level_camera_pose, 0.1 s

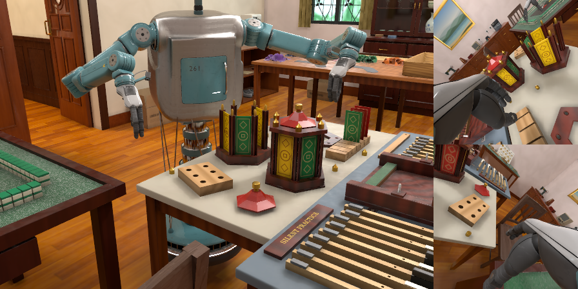R -261 394 1236, 0 100 0, 35 0 -94, 96, tips 15 -12 123, 21 106 124, 4 106 125. L 415 338 1404, -1 100 -1, 55 2 84, 26, tips 15 -26 124, 21 -67 126, 4 -67 126. Base. Camera 544, 0 34 94, 100 1 0
R435598559500600500535500406096t500500500i500500500m500500500 L604584601499600499555502584026t500500500i500500500m500500500 B500500500

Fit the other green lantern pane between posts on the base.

L616588605500600499559501581026
